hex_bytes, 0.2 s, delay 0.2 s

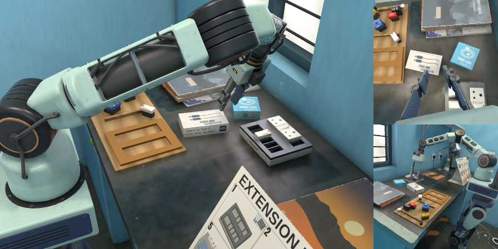R 123 594 960, -25 91 33, 79 0 61, 43. Base. Camera 705, 0 58 82, 100 0 0

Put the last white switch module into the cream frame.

AA565693389680E6D3B82800800800
